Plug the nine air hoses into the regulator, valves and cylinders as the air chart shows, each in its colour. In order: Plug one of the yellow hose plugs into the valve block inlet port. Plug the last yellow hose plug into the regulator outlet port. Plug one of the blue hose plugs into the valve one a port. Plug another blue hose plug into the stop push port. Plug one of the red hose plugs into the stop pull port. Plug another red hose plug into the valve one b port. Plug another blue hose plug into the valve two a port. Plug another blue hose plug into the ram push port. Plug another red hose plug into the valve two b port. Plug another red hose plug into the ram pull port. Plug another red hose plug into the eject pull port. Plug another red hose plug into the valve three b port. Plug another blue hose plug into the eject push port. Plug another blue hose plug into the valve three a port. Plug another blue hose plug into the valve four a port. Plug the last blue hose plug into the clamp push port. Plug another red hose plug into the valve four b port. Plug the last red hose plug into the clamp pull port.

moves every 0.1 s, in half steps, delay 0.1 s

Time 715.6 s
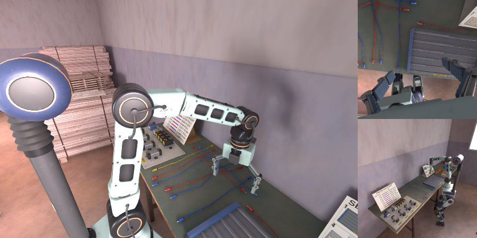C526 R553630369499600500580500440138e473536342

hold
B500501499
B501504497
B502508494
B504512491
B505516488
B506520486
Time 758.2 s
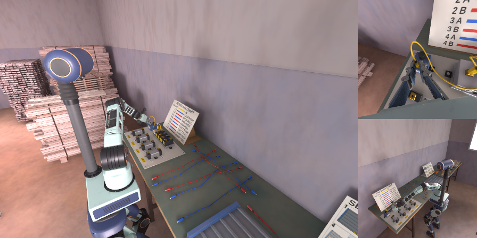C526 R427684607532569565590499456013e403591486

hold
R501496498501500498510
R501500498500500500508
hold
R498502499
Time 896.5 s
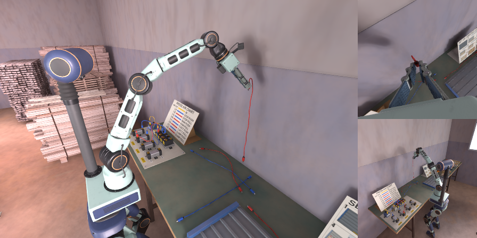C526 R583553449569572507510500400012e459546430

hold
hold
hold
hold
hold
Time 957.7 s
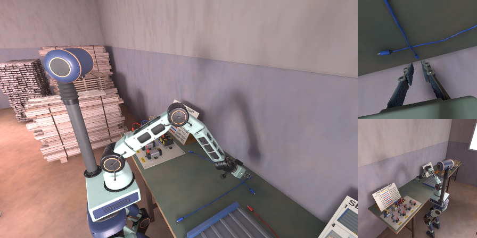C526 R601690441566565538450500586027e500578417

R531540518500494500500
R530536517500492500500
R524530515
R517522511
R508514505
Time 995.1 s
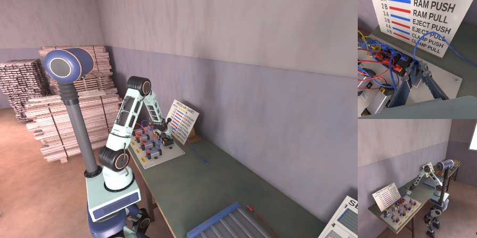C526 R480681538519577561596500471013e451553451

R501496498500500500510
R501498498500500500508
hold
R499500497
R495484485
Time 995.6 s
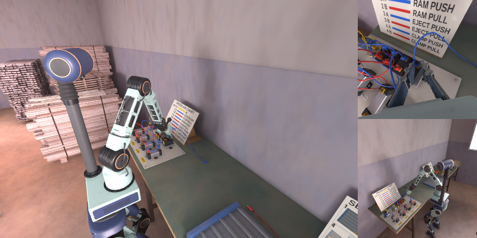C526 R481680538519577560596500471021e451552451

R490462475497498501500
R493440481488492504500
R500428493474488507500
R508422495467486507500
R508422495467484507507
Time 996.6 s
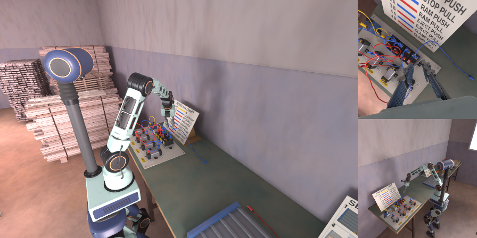C526 R484649532502597525600499492028e460549437

R555496466467482500500
R559512457467480500500
R563524450468480498500
R567534443469480497500
R568540442469480497500
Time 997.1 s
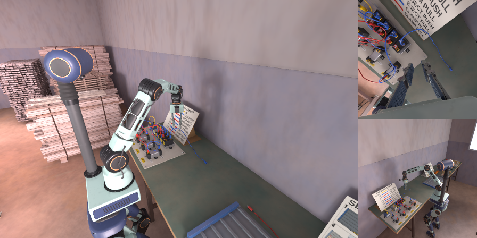C526 R500650521501600495599500511028e469558446

R568544442468480494500
R566550445468480491500
R562552452468482491500
R563556457469482489500
R560560465469482489500
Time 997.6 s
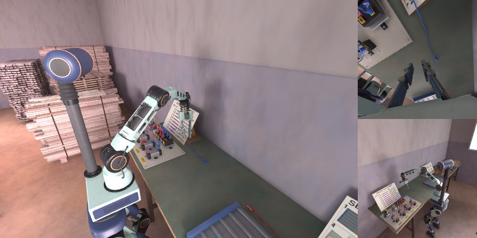C526 R517663506509594467596501528028e475571455

R557564470470482488500
R555566478471482486500
R552564479471482486500
R547560483469482485500
R544554488470484483500
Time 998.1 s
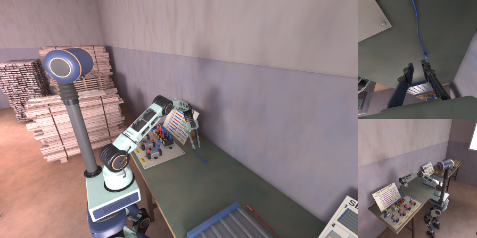C526 R533680499526579445590501544028e478590468

R534542496475486484500
R524528496480486487500
R513514499487490491500
R506506502494496494500
R502502501
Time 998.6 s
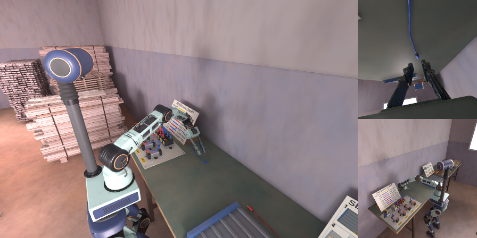C526 R540688497540564434585501553028e475601475

hold
hold
hold
hold
R504508493
R510518485
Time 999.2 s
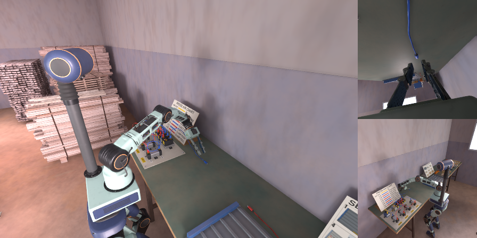C526 R540688497540564435585500553028e475601475

R514526478500502500500
R516528475
R517532473500502500500
R517532473
R515528476500502500500
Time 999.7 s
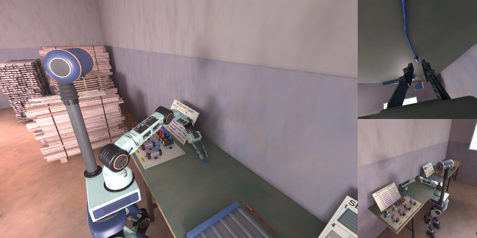C526 R544696491539564434586501552028e479604473

R511522483
R504514493
R501510498
R500508500
R500508500
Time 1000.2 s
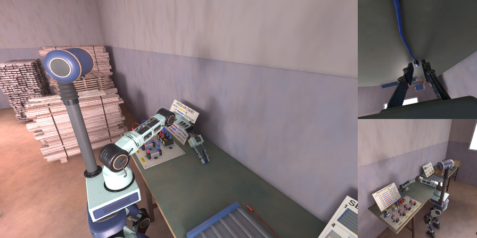C526 R546700488539564434586500551028e480606473

hold
hold
R500508500500500500490
R500508500500500500490
R500508500502498501490
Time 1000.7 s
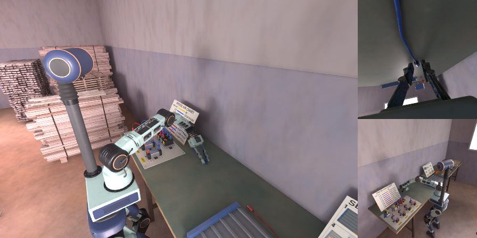C526 R546700488539563433586500551018e480607473

R500508500502498501491
R500506500502500501492
R501506503500500500493
R501506503500500500493
R500506500502500501494
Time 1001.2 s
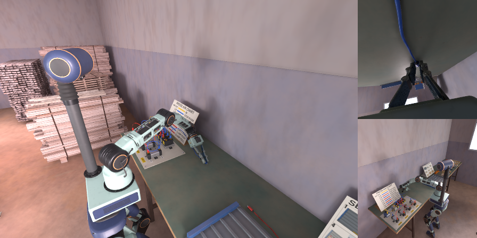C526 R546700488539563433586500551013e480607473

hold
hold
hold
hold
R499480502505502503500
R495450504510504506500
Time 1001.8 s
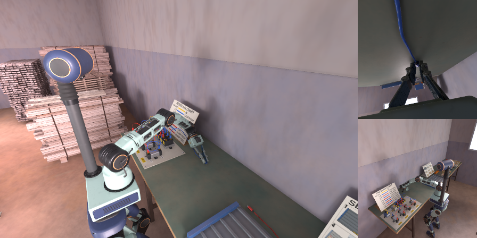C526 R545699488538565434586500551013e480605472

R485422509520508510500
R471414515526510515500
R459412523528510516500e502412449
R447416530528508516500
R439422537525506513500
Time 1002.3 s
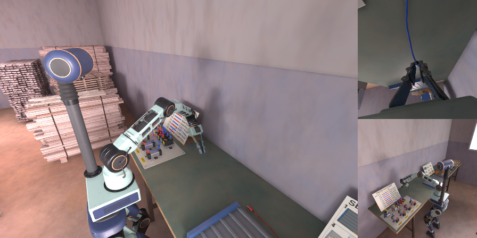C526 R537677493526582449589500545013e480581460

R432426539523506512500
R427432543522504514500
R425436542520504513500
R421442542521504511500
R417448544524506511500
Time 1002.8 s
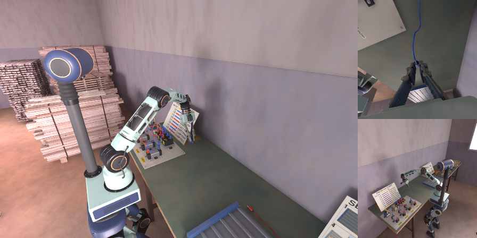C526 R517659504515593466591500541013e472565452

R413454544526508512500
R410458544526508512500
R408464543526510512500
R408470543526512512500
R406474542527512513500
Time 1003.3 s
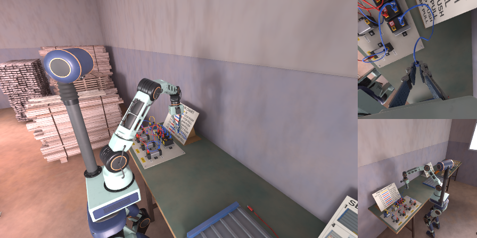C526 R493649516504599489594499533013e463554444

R405478541528512511500
R402480542530514509500
R402484542530514509500
R402488542530514509500
R402494542531514508500
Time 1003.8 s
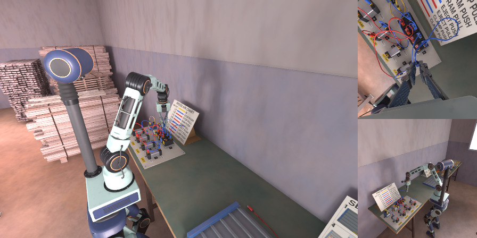C526 R466644527496599516598500521013e452545435

R402502542532514506500
R407512538533514504500
R422530529530514505500
R442548520527512503500
R467574510522508502500
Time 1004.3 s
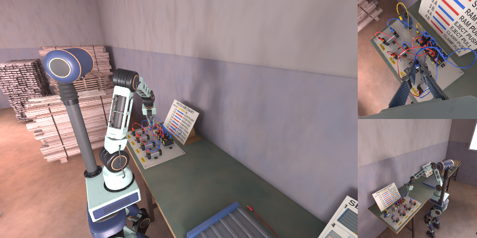C526 R444650536497590543600500508013e443541431

R486594500521506501500
R494600494522506502500
R498594492525504502500
R500572493522502500500
R502548494514502500500
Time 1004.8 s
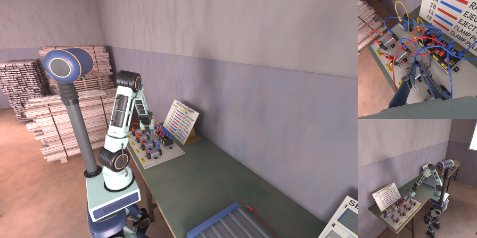C526 R442673535498579561600501503013e444545442

R503526495
R502512497503500499500
hold
hold
hold
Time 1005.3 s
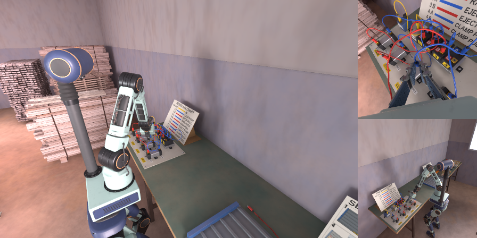C526 R442677534498577564600500503013e444547445

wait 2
R500512500
R500522500
R502522501
R504514500
R507508504
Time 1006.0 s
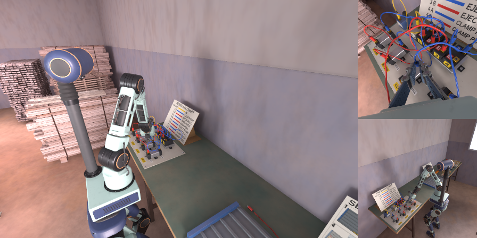C526 R442681534498577564600500503013e445549449

R508504505
R510502506
R508502505
R507502504
hold
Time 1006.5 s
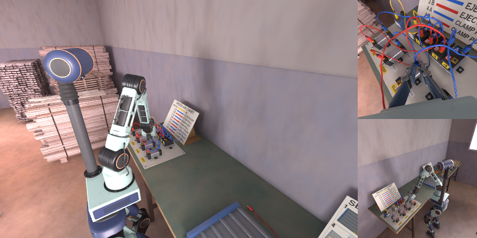C526 R444682536498577564600500503013e447550450

R502504501
R500508500
R500512500
R498512499
Re488502511
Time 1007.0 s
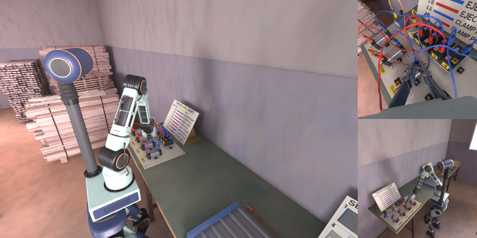C526 R445683536498577564600500503013e447551451

R500506500498500499500
R500506500
hold
hold
R500512500
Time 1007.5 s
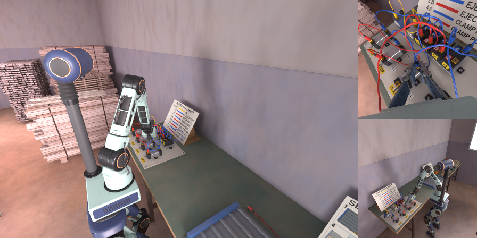C526 R445683536498577564600500503013e445551452

R501516498
R499520497
R499520497
R499522497
R499524497
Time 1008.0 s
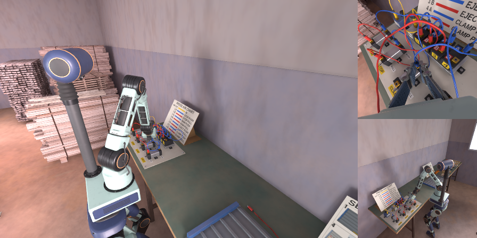C526 R445684536499576565600499503013e445552453

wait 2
R499516497
hold
R499514497
R501510498
R501504498
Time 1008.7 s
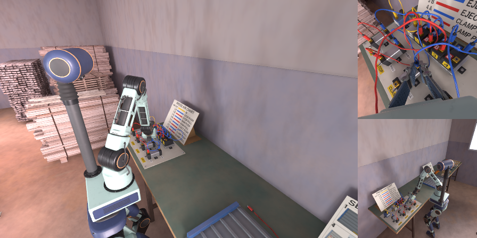C526 R445685536498576565600500503013e445552454

R500500500
R500496500
hold
hold
R500498500500500500510
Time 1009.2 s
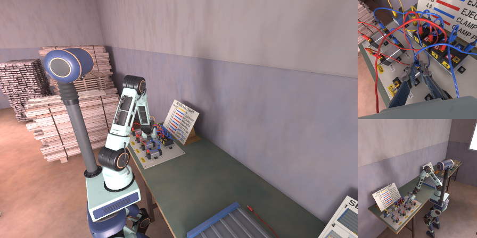C526 R445685536498577563600500503013e445552453

R500500500500500500508
hold
R500498496
R501482484
R500460474496502500500
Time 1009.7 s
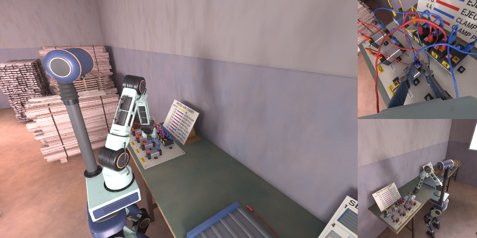C526 R445683535498577563600500503021e445550451

R501438479484508499500
R502424494471514501500
R502420501466518502500
R505418503466518502506
R510418506466520504500
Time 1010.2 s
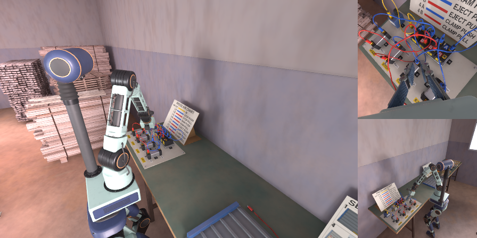C526 R446664532505590543600499490024e437542437

R514424511468520506500
R528432520470524507500
R536444525472526506500
R534458517477530507500
R529472507484534506500
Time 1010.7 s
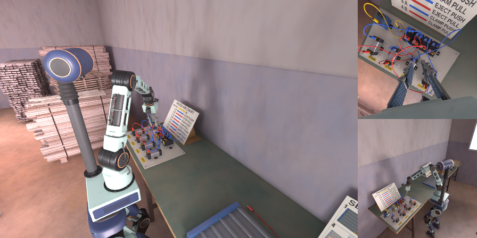C526 R453647536506598517595500468027e438545444

R523480498487536506500
R520484494487534506500
R512494489485528509500
R505504482484520511500
R500506486488512507500
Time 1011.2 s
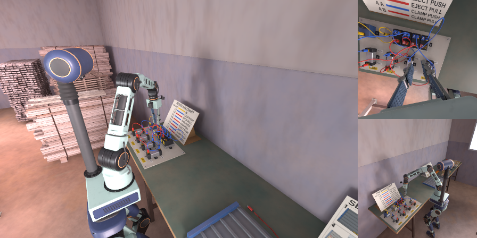C526 R457644534501600502582500443027e440548450

R498504492493506503500
hold
hold
hold
B500499500
B501496500
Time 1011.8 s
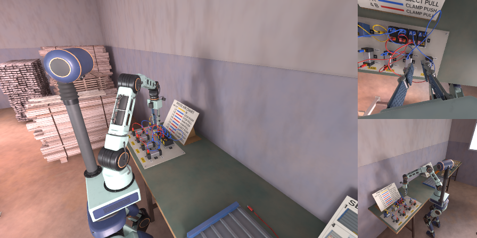C526 R456644533500600499581499441027e441549451

B502492500
B502487500
B503483501
B504479501
B505475501
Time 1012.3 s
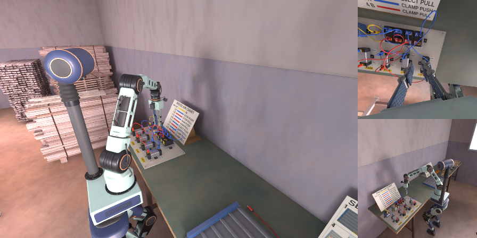C526 R461644527500600499581499441027e445549445

B505472501
B506469501
B506467501
B507465501
B507464501
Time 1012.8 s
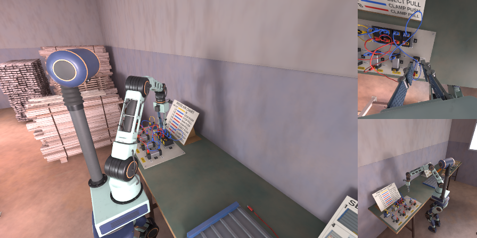C526 R472644514500600499581499442027e457549432

B507462501
B507462501
B507463501
B507463501
B507464501
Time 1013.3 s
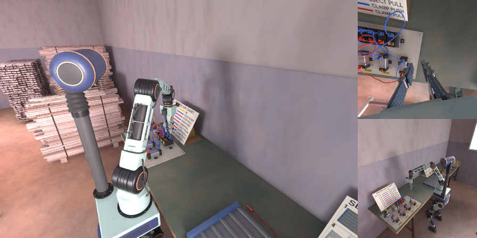C526 R485644499500600499581499442027e470549417

B507465501
B507467501
B506470501
B505473501
B504476500
